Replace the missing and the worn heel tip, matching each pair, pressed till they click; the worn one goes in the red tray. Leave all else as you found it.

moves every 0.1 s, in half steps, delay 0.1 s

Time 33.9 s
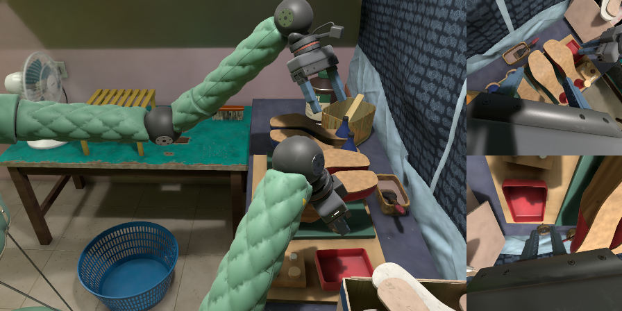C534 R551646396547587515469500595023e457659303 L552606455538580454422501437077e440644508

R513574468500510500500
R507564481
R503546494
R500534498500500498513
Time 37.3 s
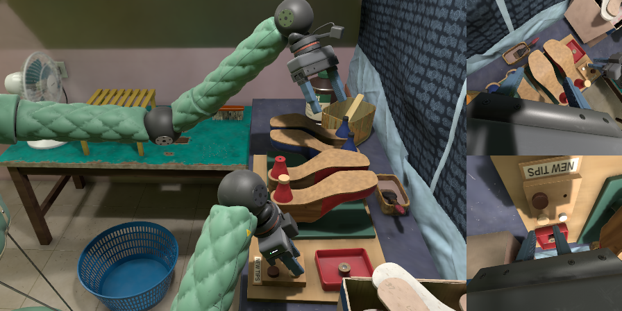C534 R527660386550587502496500600033e445668288 L552606456538580454422501437077e440644508

R497522504
hold
R498500502
hold
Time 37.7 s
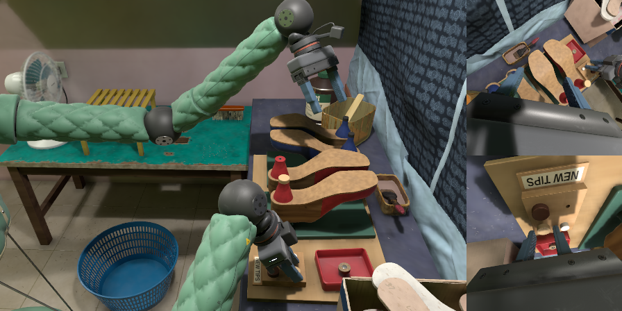C534 R527665387550587502496500600033e443671288 L552606456538580454422500437077e440644508

R498498500500500498467
hold
hold
hold
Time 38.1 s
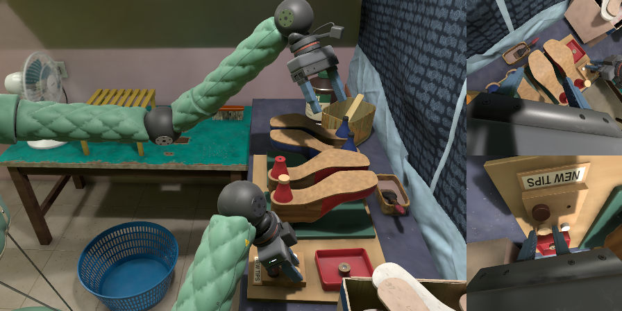C534 R527665387550586502496500600024e443671287 L552606456538580454422501437077e440644508

hold
hold
hold
hold
R498482502
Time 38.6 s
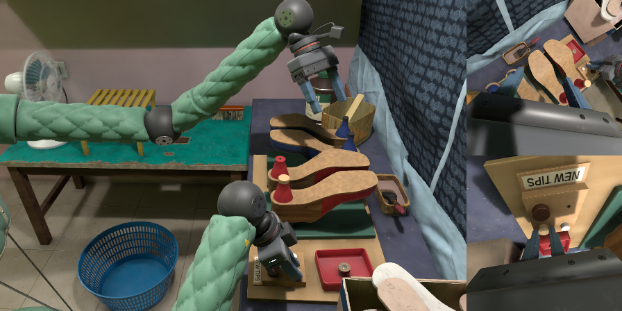C534 R527665387550586502496500600019e443671287 L552606456538580454422501437077e440644508

R498458502
R497430508500498500500
R498412514500492500500
R496402528500486500500e539444520
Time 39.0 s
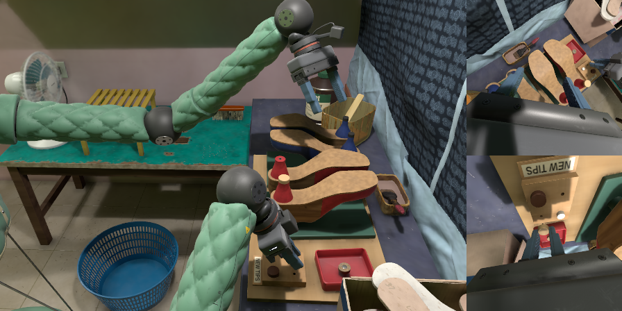C534 R527658387550586502495500600019e446668289 L552606456538580454422501437077e440644508

R495402542500484500500e544422517
R495406556500482500500e545412519
R495418570500480500500e545432538
R493432580500478500500e543462560
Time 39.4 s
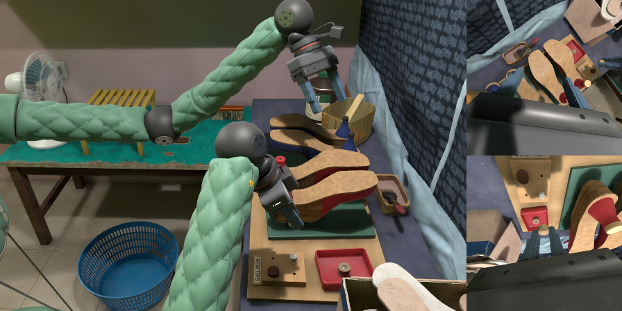C534 R527636397550586508482501598019e454652292 L552606456538580454422501437077e440644508

R491442594502478500500e542460564
R492456598502480500500e538454557
R492464600500480500500e536464567
R492476600500480500500
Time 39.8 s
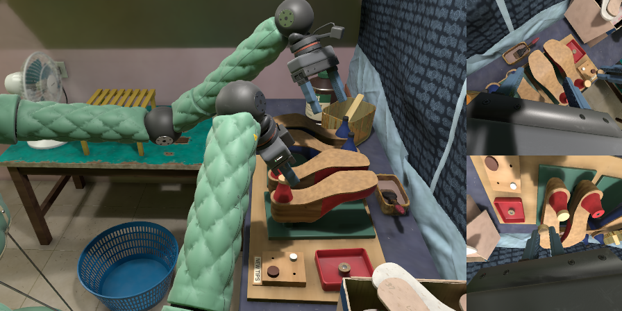C534 R526626414547587516469500595019e463641304 L552606456538580454422500437077e440644508

R491486606500482500500
R493496596500488500500
R493502584500492498500
R492508565
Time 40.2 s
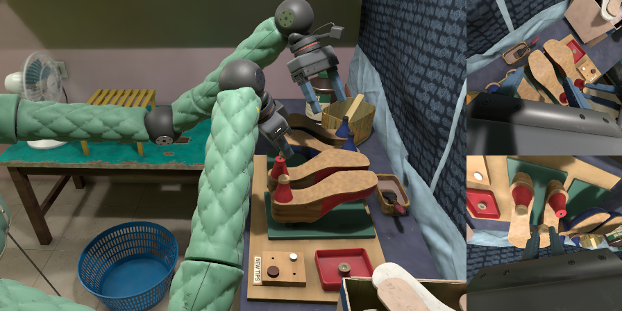C534 R525624438545587521457500590019e470638320 L552606456538580454422500437077e440644507

R492516547
R496514528
R498506514
hold
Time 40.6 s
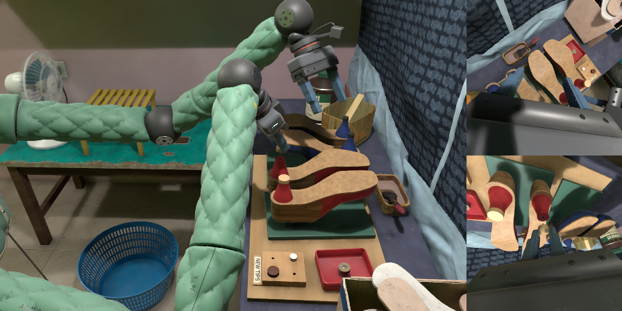C534 R525627446545587522456500590019e472640329 L552606455538580454422501437077e440643507

hold
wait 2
R496506501
R496516501
R498518502
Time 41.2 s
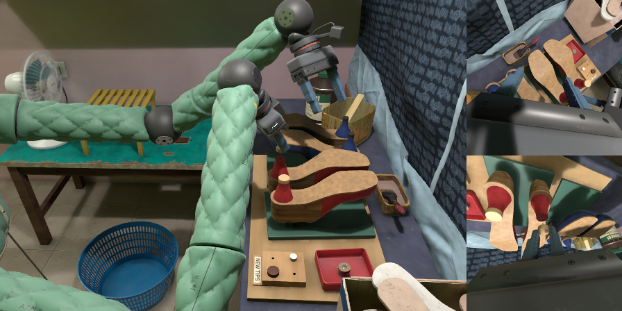C534 R525627447545586522456500590019e472640329 L552606456538580454422501437077e440643507

R498514500
R498516502
R498514502
R500512502
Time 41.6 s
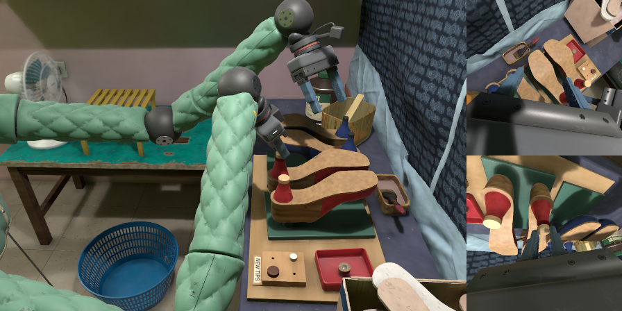C534 R525631447545586522456500590022e471643328 L552606456538580454422500437077e440643507

hold
hold
hold
R500502500
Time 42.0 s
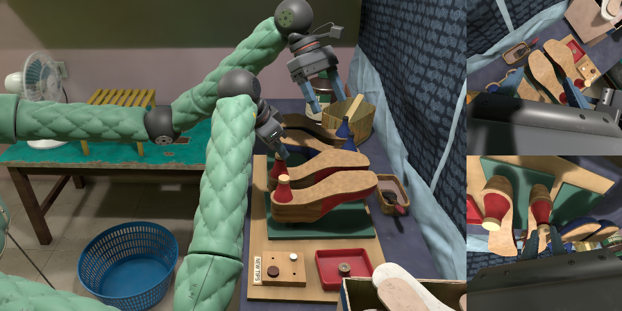C534 R524632447545586522456500590023e471643328 L552606456538580454422501437077e440644507

R498498500500500502510
hold
R498496500498500500500
hold
hold
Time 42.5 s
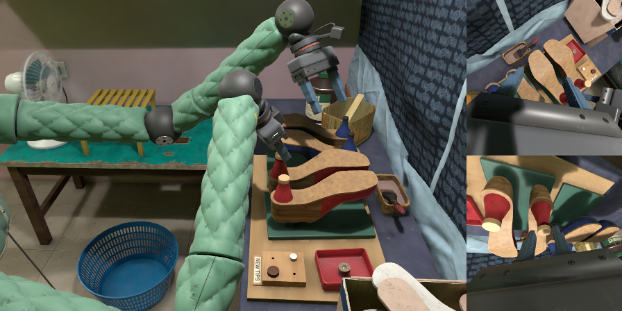C534 R525632446545587522456500590033e471643328 L552606455538580454422500437077e440643507

R499484504
R501474504500500500467
R500478502
R498490502
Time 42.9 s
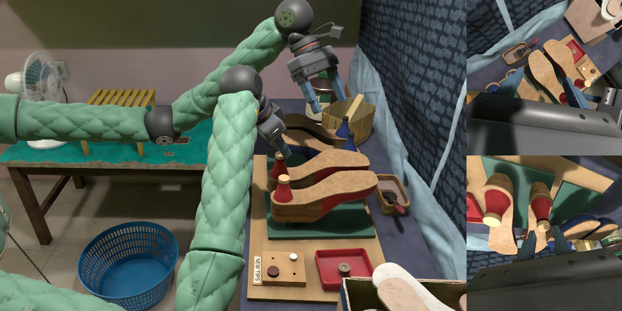C534 R525629447545587522456500590032e471642329 L552606456538580454422501437077e440643507

hold
hold
R498502502
R498506502e498506498
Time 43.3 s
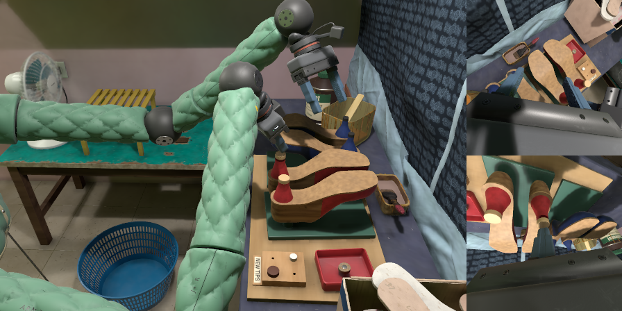C534 R525628447545587522456500590000e472641329 L552606455538580454422501437077e440643507

R498512502
R498512502
R500516502
R502524502
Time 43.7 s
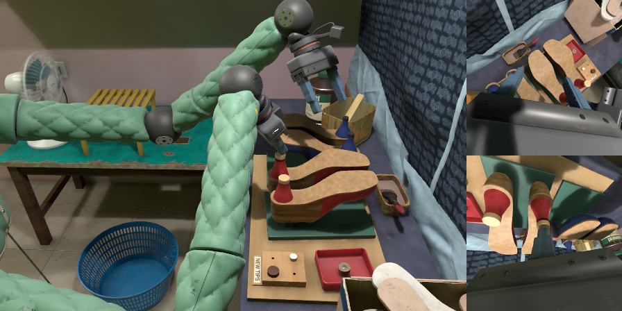C534 R525630447545586522456500590000e471641328 L552606455538580454422501437077e440643507

R501530504
R503534505
R505538505
R507542505
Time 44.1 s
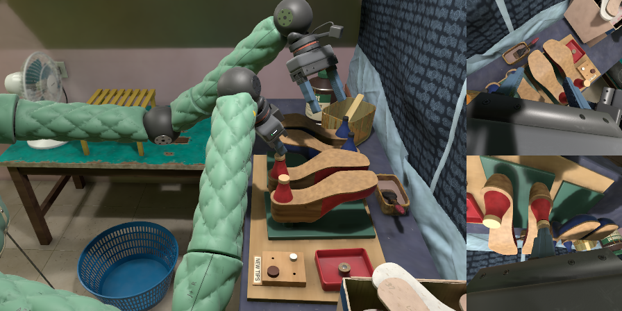C534 R525631447546586523456500590000e471642328 L552606455538580454422501437077e440643507

R505540505
hold
hold
R501526504
R500516502
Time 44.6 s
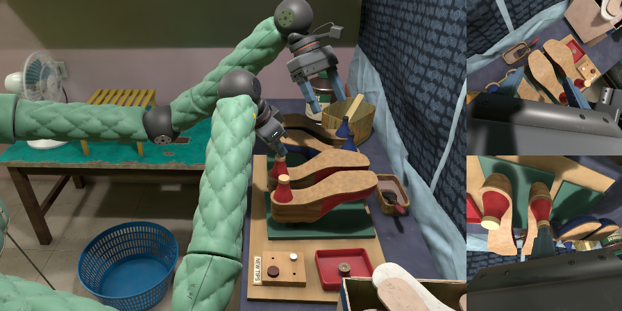C534 R525632447546586523456500590000e471643328 L552606455538580454422501437077e440643507

R500500502
R498482502498500502515
R494458499
R486438498500500500540
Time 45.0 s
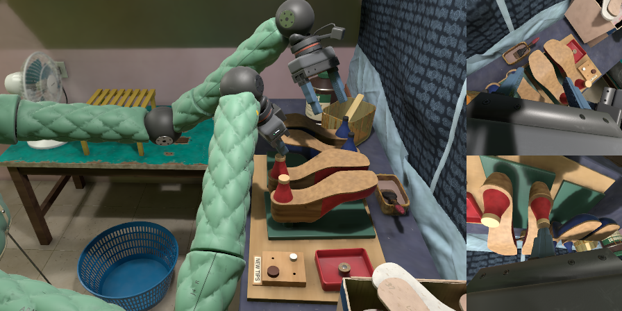C534 R526630447545587522456500590000e471642328 L553607456538580454422500437077e440644507

R477428492500500500540
R468428487500500500540e506450489
R462444484500500500527e503438470
R460454482500500500512e499442465
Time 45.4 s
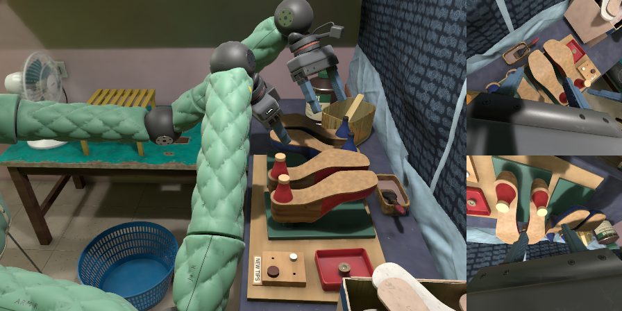C534 R521616445545587522456500590072e473634328 L552606456538580454422500437077e440643507

R464468486e498472477
R474476488e498488488
R483488495e499504496
R492494499e500510502
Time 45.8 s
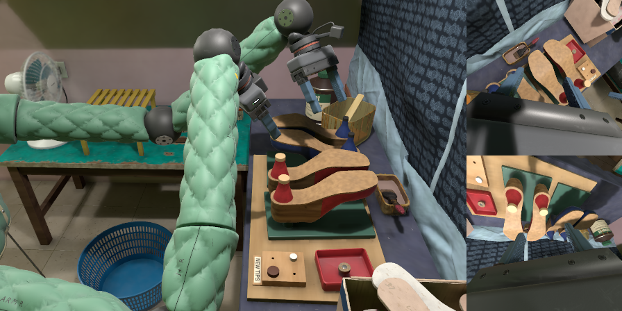C534 R514610441545586522456500590077e472624322 L552606456538580454422501437077e440643507

Re501506506
hold
hold
hold
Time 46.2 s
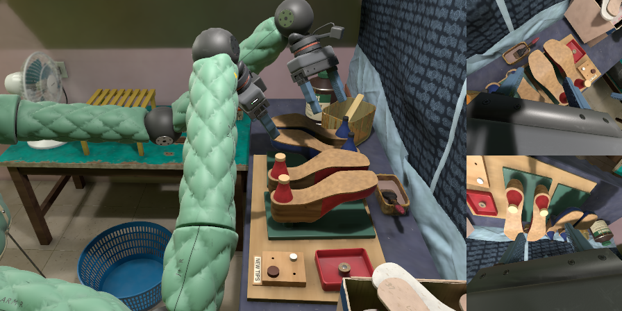C534 R514610441545587522456500590077e472624322 L552606456538580454422500437077e440644507

hold
hold
hold
hold
